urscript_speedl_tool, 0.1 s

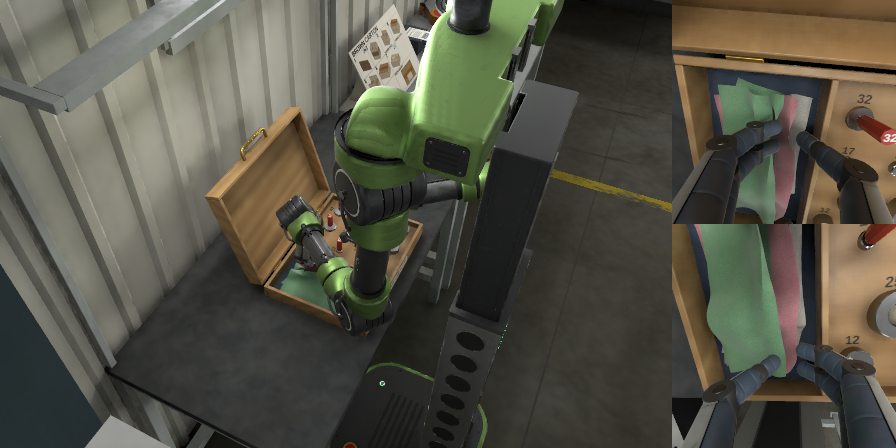R 71 1287 1018, -10 99 -7, 44 10 89, 16, tips 0 -12 146, 12 21 147, -12 21 147. L -77 1288 1091, -3 100 -6, 45 7 89, 16, tips 0 22 146, 12 -11 146, -12 -11 147. Base. Camera 1357, 0 73 69, 100 0 0

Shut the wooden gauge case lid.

speedl(in_tool([0.006, -0.003, -0.060, -0.08, 0.05, 0.07]), a=5) # right
rq_move(222) # right
set_thumb([0.000, 0.000, 0.000]) # right
set_index([0.000, 0.000, 0.000]) # right
set_middle([0.000, 0.000, 0.000]) # right
speedl(in_tool([0.001, 0.001, -0.069, -0.08, 0.01, 0.00]), a=5) # left
rq_move(223) # left
set_thumb([0.000, 0.000, 0.000]) # left
set_index([0.000, 0.000, 0.000]) # left
set_middle([0.000, 0.000, 0.000]) # left
set_base([0.000, 0.000, 0.00])
